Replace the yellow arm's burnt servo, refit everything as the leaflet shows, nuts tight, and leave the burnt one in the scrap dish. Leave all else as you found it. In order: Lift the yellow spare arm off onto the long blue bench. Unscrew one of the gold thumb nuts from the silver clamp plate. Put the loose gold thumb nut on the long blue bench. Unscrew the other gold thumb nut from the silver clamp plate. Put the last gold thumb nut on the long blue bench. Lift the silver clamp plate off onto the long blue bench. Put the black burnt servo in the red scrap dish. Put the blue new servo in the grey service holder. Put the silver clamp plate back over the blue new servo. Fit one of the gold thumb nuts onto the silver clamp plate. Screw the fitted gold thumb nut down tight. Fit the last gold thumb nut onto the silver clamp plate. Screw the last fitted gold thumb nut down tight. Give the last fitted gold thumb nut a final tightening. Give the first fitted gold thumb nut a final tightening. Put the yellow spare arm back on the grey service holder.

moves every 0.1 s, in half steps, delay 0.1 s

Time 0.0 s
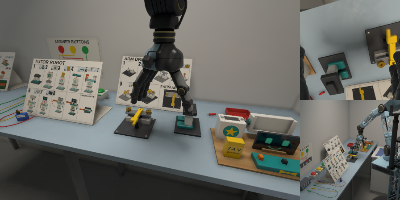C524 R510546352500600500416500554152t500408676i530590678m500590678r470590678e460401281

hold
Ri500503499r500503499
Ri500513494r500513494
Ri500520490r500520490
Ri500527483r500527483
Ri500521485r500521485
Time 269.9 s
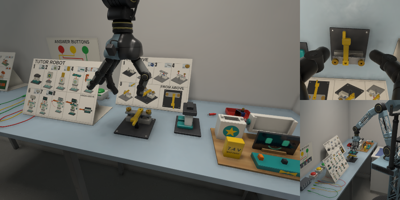C524 R481540364500600500403500525069t500453676i530622659m500545678r470622659e436393291

hold
hold
hold
hold
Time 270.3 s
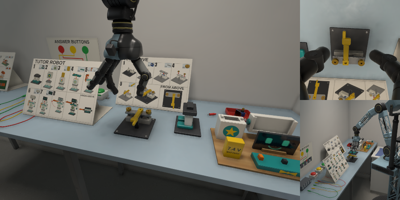C524 R481540364500600500403500525069t500453676i530622659m500545678r470622659e435393291

hold
hold
hold
hold
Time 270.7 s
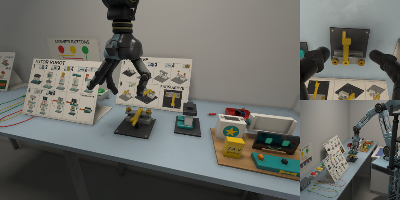C524 R481540364500600500403500525069t500453676i530622659m500545678r470622659e435393291

done
